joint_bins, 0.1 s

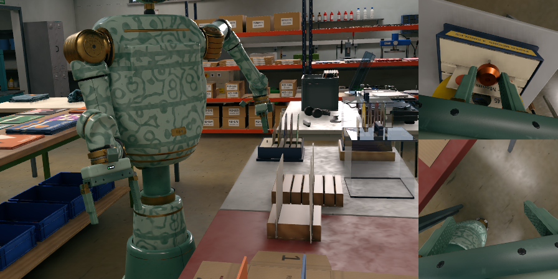R joints 10 -6 32 118 129 136 97, 374 -377 131, 30 0 -96, 0 -100 0, 110. L joints 71 133 -133 94 124 -29 -19, -63 653 120, 12 8 -99, -57 82 0, 36. Torso joints 491. Base. Camera 1324 -907 524, -74 65 -21, 67 75 -4

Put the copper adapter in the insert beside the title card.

128 128 128 128 128 128 128 255 133 126 123 124 127 129 127 61 128 128 128 128
